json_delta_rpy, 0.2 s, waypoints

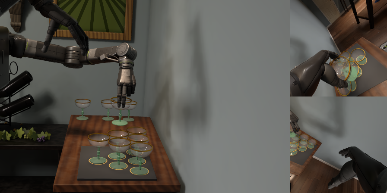R 373 -292 501, 0 0 -100, 100 0 0, 96, tips 15 -12 123, 21 106 124, 4 106 125, -13 107 122, -28 104 102. L 548 95 248, 0 0 -100, -3 100 0, 83, tips 15 2 125, 24 -96 126, 6 -96 126, -10 -42 56, -22 -42 51. Camera 559 -1388 641, 6 97 -24, 100 -4 6

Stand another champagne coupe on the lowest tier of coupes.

{"right": {"position": {"x": -0.1, "y": -0.1, "z": -0.1}}, "left": {"position": {"x": 24.6, "y": -51.1, "z": 6.6}, "rotation": {"roll": 0.2, "pitch": -0.4, "yaw": 2.1}, "grip": 0.71, "thumb": {"thumb_x": 2.0, "thumb_y": -11.0, "thumb_z": 2.0}, "index": {"index_x": -0.8, "index_y": 6.9, "index_z": 1.0}, "middle": {"middle_x": 0.2, "middle_y": 5.2, "middle_z": 0.0}, "ring": {"ring_x": -0.2, "ring_y": -0.2, "ring_z": -0.1}, "little": {"little_x": 0.7, "little_y": 0.8, "little_z": 0.6}}}
